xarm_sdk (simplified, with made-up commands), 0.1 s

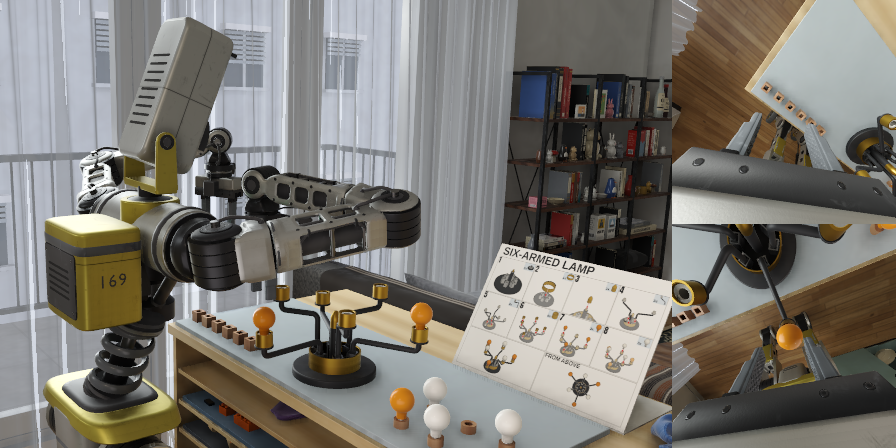R 244 -61 222, 3 0 -100, -16 -99 0, 54. L 391 349 268, 0 1 -100, 43 -90 -1, 60. Base. Camera -539 -1198 613, 63 75 -18, 77 -64 3
right.set_servo_cartesian([244.2, -60.6, 222.0, -179.9, -1.6, -9.4])
right.set_gripper_position(421)
left.set_servo_cartesian([390.9, 348.9, 267.6, -179.7, -0.2, 25.6])
left.set_gripper_position(465)
base.move(0.0, 0.0, 0.0)

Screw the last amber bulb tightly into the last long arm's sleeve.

right.set_servo_cartesian([244.0, -60.4, 222.1, -180.0, -1.6, -9.4])
left.set_servo_cartesian([390.4, 349.6, 267.5, -179.8, -0.2, 25.6])
base.move(0.0, 0.1, 2.2)
